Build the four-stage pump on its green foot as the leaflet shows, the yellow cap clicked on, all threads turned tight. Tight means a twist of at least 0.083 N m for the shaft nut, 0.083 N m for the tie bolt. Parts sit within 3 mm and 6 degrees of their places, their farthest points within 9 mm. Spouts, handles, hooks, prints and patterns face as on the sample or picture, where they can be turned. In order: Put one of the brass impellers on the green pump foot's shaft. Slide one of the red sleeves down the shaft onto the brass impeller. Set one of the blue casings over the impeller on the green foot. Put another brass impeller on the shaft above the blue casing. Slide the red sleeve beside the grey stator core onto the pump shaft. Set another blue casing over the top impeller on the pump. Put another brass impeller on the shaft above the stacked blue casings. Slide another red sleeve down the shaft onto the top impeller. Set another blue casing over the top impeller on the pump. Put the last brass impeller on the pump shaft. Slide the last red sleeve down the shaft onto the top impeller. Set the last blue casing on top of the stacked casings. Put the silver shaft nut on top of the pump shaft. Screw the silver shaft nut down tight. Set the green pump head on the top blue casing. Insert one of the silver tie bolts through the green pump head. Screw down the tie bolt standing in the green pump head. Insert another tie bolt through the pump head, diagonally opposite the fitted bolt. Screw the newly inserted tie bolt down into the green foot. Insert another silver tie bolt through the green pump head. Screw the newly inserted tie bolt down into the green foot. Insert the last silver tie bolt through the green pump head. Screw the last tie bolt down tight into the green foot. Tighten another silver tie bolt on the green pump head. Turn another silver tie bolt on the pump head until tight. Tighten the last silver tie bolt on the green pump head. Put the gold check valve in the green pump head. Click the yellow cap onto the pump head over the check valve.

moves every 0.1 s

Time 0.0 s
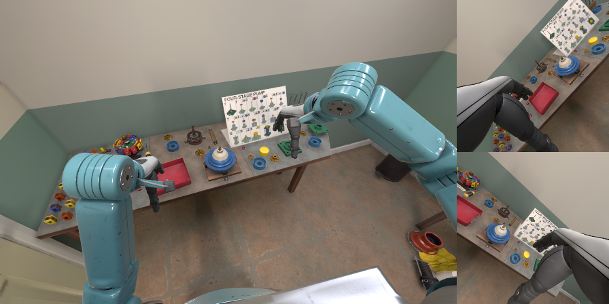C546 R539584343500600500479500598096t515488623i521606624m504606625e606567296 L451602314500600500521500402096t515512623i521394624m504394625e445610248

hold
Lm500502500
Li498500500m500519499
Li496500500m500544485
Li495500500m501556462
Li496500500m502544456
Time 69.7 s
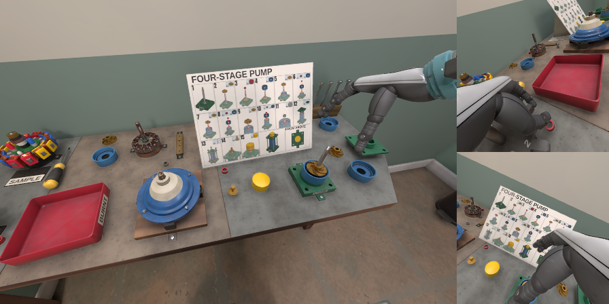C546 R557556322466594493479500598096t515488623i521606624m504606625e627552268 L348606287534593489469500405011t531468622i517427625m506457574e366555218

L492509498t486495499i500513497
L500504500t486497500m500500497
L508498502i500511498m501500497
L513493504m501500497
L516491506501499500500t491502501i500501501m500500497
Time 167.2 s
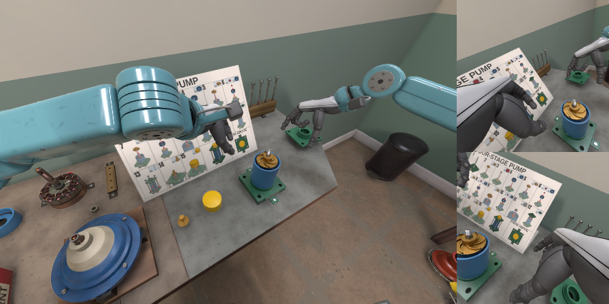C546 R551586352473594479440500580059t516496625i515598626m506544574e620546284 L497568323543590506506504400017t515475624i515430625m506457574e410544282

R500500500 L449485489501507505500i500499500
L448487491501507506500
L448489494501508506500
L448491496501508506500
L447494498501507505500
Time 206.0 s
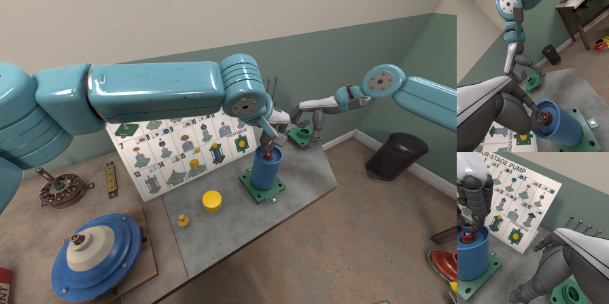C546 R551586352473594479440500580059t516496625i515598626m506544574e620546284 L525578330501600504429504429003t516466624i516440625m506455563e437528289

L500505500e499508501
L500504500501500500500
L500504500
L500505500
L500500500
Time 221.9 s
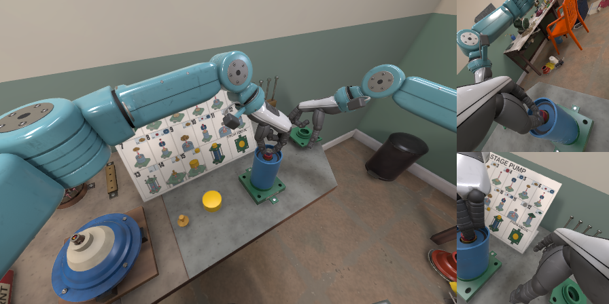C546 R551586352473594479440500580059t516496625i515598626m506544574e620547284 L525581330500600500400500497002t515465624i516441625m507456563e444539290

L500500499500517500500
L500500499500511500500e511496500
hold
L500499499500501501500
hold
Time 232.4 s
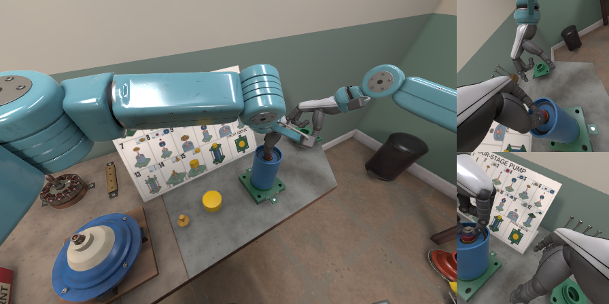C546 R551586352473594479440500580059t516496625i515598626m506544574e620547284 L525581330499600500453500412002t518465624i516440625m507456563e443531289

L502501499500518499500
L502501500500518500500
L502501499500512500500
hold
Lt497469486i506531484
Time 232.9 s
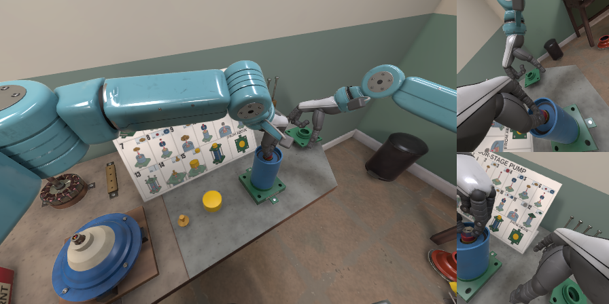C546 R551586352473594479440500580059t516496625i515598626m506544574e620547284 L525581330500600501435500424002t518465624i516440625m507455563e440534289

hold
hold
L500500500500500500500
hold
hold
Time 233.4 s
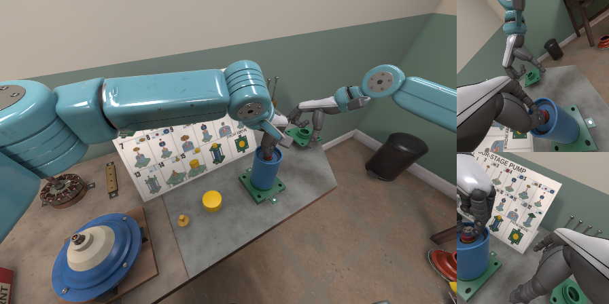C546 R551586352473594479440500580059t516496625i515598626m506544574e620547284 L525581330500600501435500424002t518465624i516440625m507455563e439533289

hold
L500500500500500500500t496469486
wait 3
Lt496478491i504523490
Lt498493498i501507498
Lt500501500i499500500
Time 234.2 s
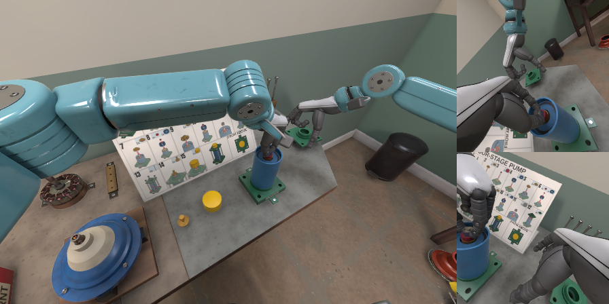C546 R551586352473594479440500580059t516496625i515598626m506544574e620547284 L525581330500600501435500424004t517466625i519439626m507455563e439533289

Lt501501500i495499500
Lt501502500i498499500
Lt501502499i499498499
Lt500507500i500494499m500500502
Lt499507500i500492499m500502504
Lt498505500i500495500m500503506
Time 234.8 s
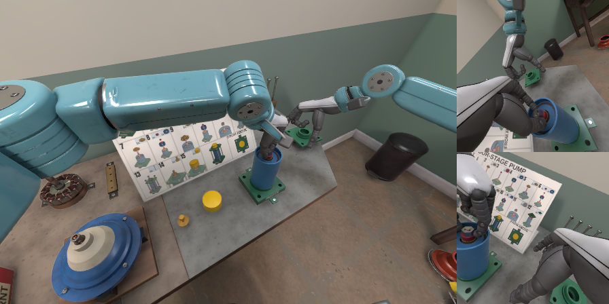C546 R551586352473594479440500580059t516496625i515598626m506544574e620547284 L525581330500600501435500424013t517472624i515433625m507455565e439533289

Lt498502500i500499500m499502508
Lm499500506
L501499500500501500500m499499505
L502498499499500500500m500499502
L502499499499492500500m500499502
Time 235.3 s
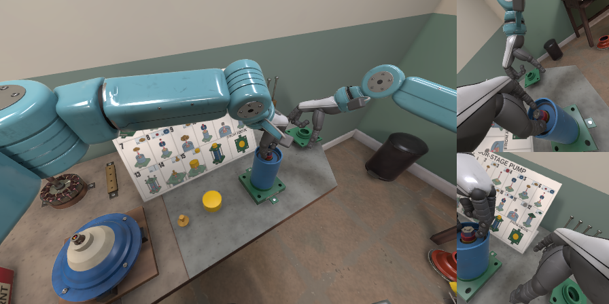C546 R551586352473594479440500580059t516496625i515598626m506544574e620547284 L525581330500600500435500424015t516474624i516432625m506457573e440533289

L501499500500484500500
L500500500500480500500
L500500500500481500500t499497500i499502500
L500501500500489500500t499495500i499504500
L500502500i500504500
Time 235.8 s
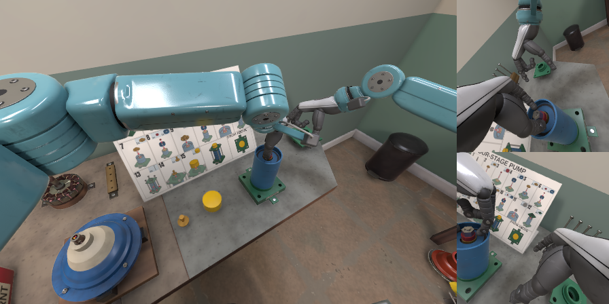C546 R551586352473594479440500580059t516496625i515598626m506544574e620547284 L526581330500600500458500409012t515472624i515433625m506456574e444531289

Lt500495500i500505500
Lt500496500i500505500
L500501500t500496500i500504500
Lt500501500i500505500
Lt500498499i500502499
Lt501486495i502513495m500500498
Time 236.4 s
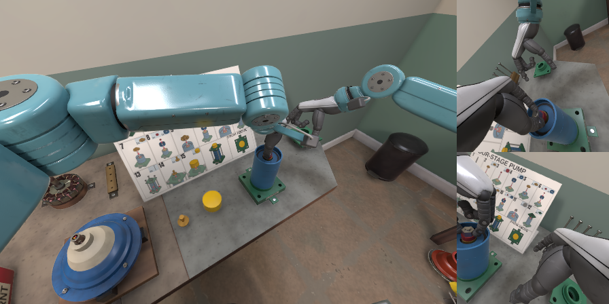C546 R551586352473594479440500580059t516496625i515598626m506544574e620547284 L526581330500600500458500409005t515468624i515439625m506456574e444532289

Lt503474490i504523490m500500497
L500500499500504500500t504468486i506529486
L500499500501511500500m500500497
L500499500500517500500t505471487m500500497
L500499500500519500500m500500497
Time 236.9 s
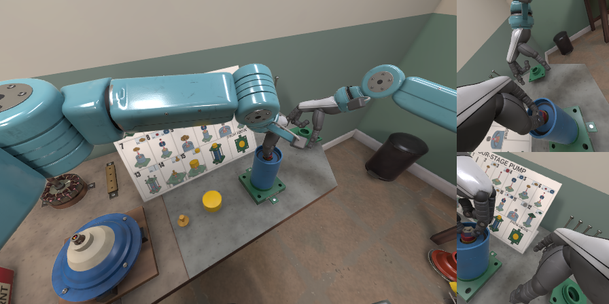C546 R551586352473594479440500580059t516496625i515598626m506544574e620547284 L525581330500600500446500416002t516465624i516441625m506456570e441533289

L500500500500519500500t503471487m500500497e491503500
L501499499500518499500
L501499499500518500500t500471487m500500497
L501500499500518500500
L501500499500519500500
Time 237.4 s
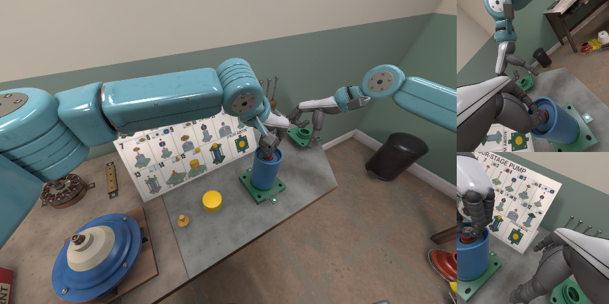C546 R551586352473594479440500580059t516496625i515598626m506544574e620547284 L525581330500600500420500440002t521465624i516440625m506456566e438536289

L502500499500519500500t497472487m500500497
L502499498499516499500
L502500498499511499500
L500500500500497500500t494472487m500499498
L500500499501494501500
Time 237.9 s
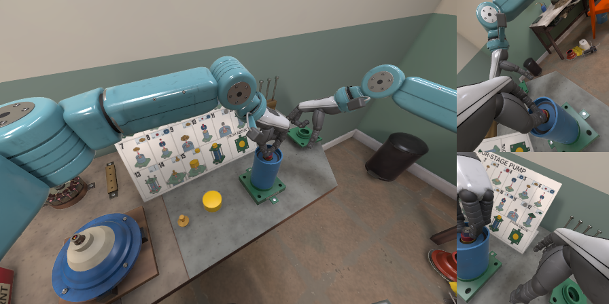C546 R551586352473594479440500580059t516496625i515598626m506544574e620547284 L525581330500600501413500451001t523464624i516440625m506455563e438539290

Lt492473487i506529485
L501500500
hold
L501500499499502500500t491472487
L501499498499508500500
L502499498499514500500e504500500
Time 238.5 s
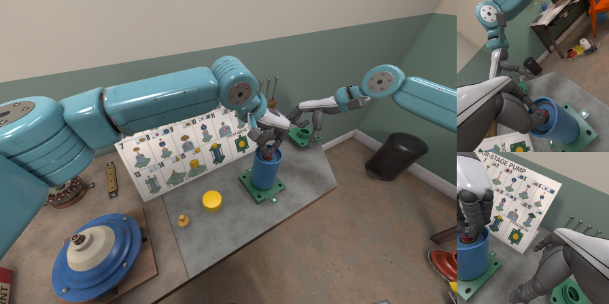C546 R551586352473594479440500580059t516496625i515598626m506544574e620547284 L525581330500600500411500455002t522464624i516440625m506455562e438539290

L502499497499518500500e505498500
L501499497500519500500t490472487i506530485
L501499498500519500500e508501500
L501499498499517500500e509497499
L499499504500510500500
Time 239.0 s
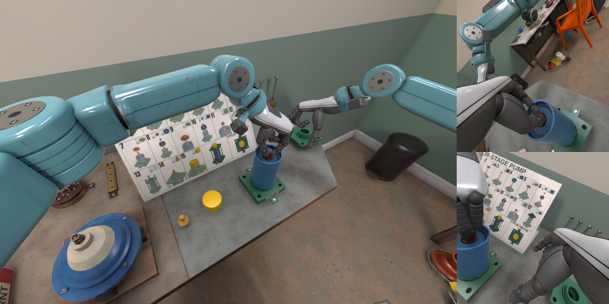C546 R551586352473594480440500580059t516496625i515598626m506544574e620547285 L526581329500600499401500484000t516464624i517445624m506455562e442538290

Li504524487
hold
hold
L498499507t503474488i502520489
Lt502488496i500501499
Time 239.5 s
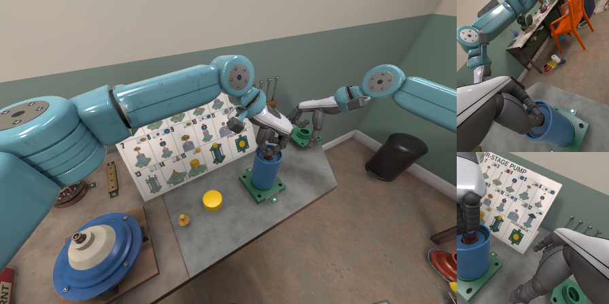C546 R551586352473594480440500580059t516496625i515598626m506544574e620547285 L526581328500600498401499488000t514462623i519456619m506455562e443538290

L501498508t501502501i499492504
Lt501503501i499491504
L500497508t501503500i499490504
Lt501502500i499489504
L498499508501500500500t500503499i499489503
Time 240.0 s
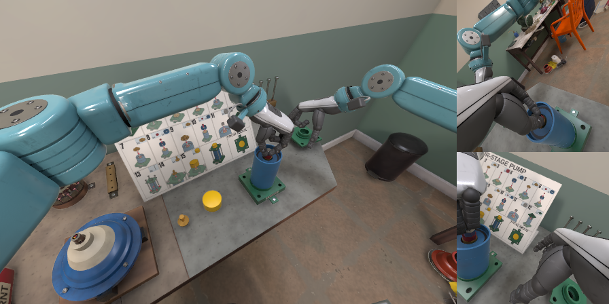C546 R551586352473594480440500580059t516496625i515598626m506544574e620547285 L526580328500600498401500488000t516467624i519452620m506455562e443538290

Lt500508500i498481504m500501505
Lt499508500i496476504m500501506
Lt500505501i496474505
Li497489502m500500506
Li499502500m500500506
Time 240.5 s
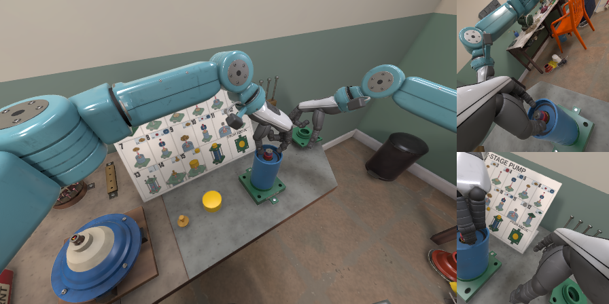C546 R551586352473594479440500580059t516496625i515598626m506544574e620547284 L526580330500600499401500488019t515474624i515425626m506456569e443538290

Rt500499500i501500500m500500501 Li500507500
Rt500498500i503502500m499501512
Rt500495499i506505499m498514535 Li500503500m500500502
Rt500493499i507507499m499537547
Rt500493499i506506499m501558539
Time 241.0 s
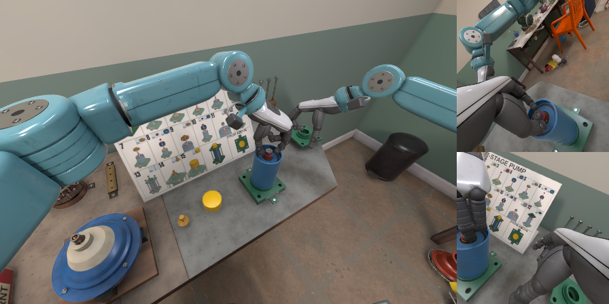C546 R551586352473594479440500580071t516492624i520602625m505554607e620547284 L526580330500600499401500488015t515474625i515432626m507456574e443538290

Rm502545518
Rm502528503
Rm501513499
Rm500508500
L500495499
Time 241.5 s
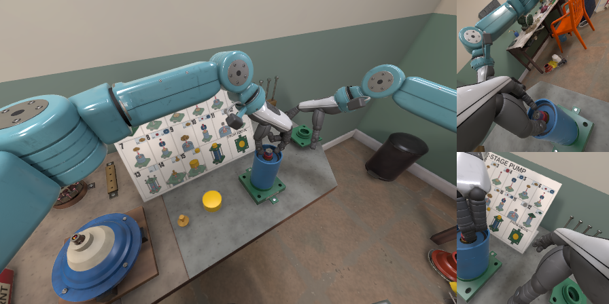C546 R551586352473594479440500580096t515488623i524606624m507605625e620547284 L526580330500600499401500488015t515474625i515432626m507456574e443538290

L499486497500499500500
L494480490499495499500
L487481478498490498500
L480485468497486497500e457481495
L476489461496483496500e452480491
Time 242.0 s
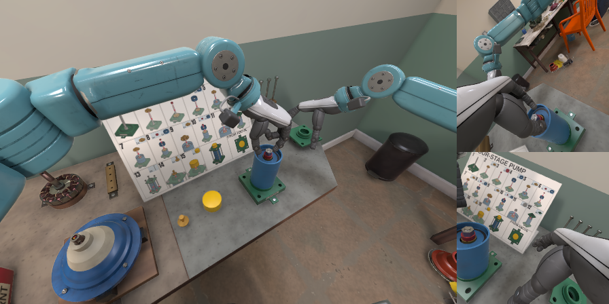C546 R551586352473594479440500580096t516488623i524606624m506606625e620547284 L521572321503600497403502475015t515474625i515432626m507456574e431532288

L472493462495482496500
L468497467495482496500
L464500473495482497500
L461504479495481497500
L458507484495481496500
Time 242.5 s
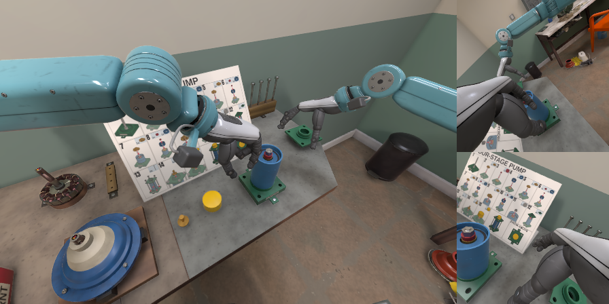C546 R551586352473594479440500580096t516488623i524606624m506606625e620547284 L504571305511599493417506444015t515474625i515432626m507456574e407526280

L456509489495482496500e458503474
L454511493495482497500e459505471
L452513495495481497500e459508467
L451515496495481497500
L450515498495482496500
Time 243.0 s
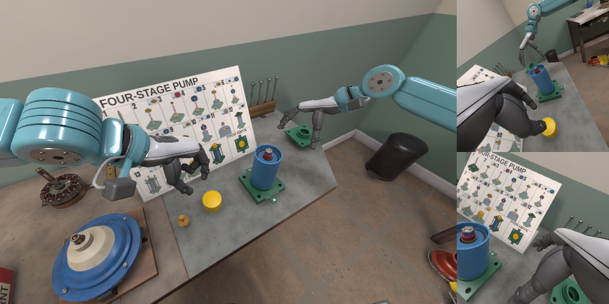C546 R551586352473594479440500580096t516488623i524606624m506606625e620547284 L482576301521597491438506421015t515474625i515432626m507456574e385530263

L451514498495482497500
L453513498496483497500
L458512498497485497500
L463511498497486498500
L468509499497488498500
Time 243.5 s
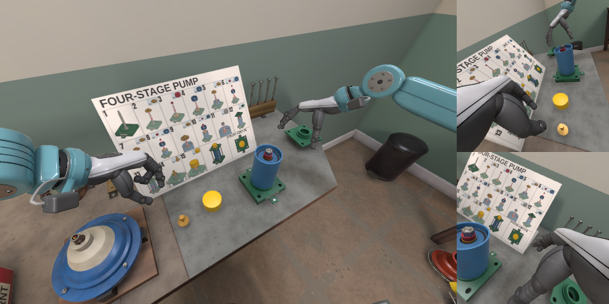C546 R551586352473594479440500580096t516488623i524606624m506606625e620547284 L457583300531595492468503405015t515474625i515432626m507456574e371537242

L474508499497490498500
L482505499498493499500
L492502500
hold
L500500500
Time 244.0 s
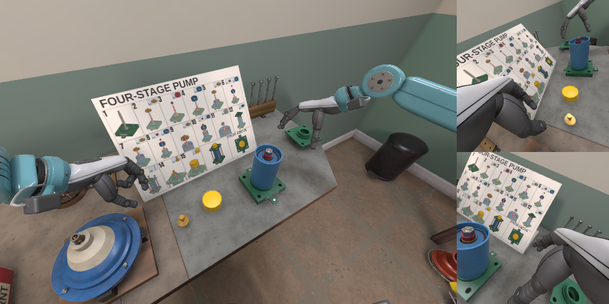C546 R551586352473594479440500580096t516488623i524606624m506606625e620547284 L449586299533594493478500402015t515474625i515432626m507456574e369539234

hold
hold
R500496500e499500499 L500497500e501497500
R500491500e499498499 L500491500e501496499
R500485499e498494498 L500485500e502495498
R500481499e497490498 L500481500e502492497
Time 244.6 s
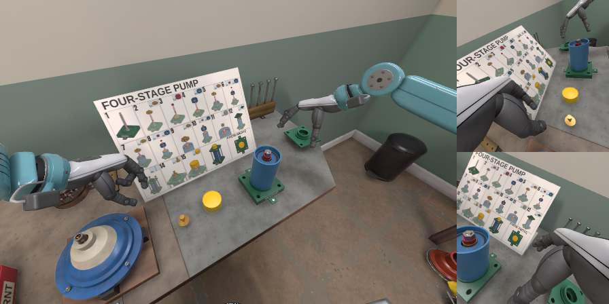C546 R550585353473594479440500580096t516488623i524606624m506606625e619548285 L449585300533594493478500403015t515474625i515432626m507456574e369540235

R501475500501500500500e496486498 L500476500501500500500e503487496
R500472499e496485499 L501472499e503485497
R500476500e496485499 L500476500e503486498
R500482500e496486499 L500482500e503487498
R500482500e496485499 L500482500e503485497
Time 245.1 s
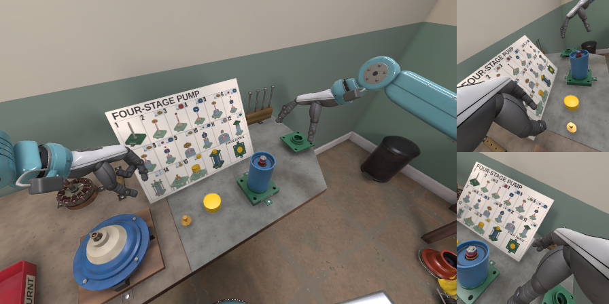C546 R549584357473594480439499580096t516488623i524606624m506606625e616552289 L448584305533594493478501403015t515474625i515432626m507456574e369544238

R500479500e496484499 L500479500e503484497
R500478500e496483499 L500478500e503484498
R500480500e496484499 L500480500e503484498
R500480501e496484499 L500479500e503484498
R500481500e496484499 L500480500e503484498
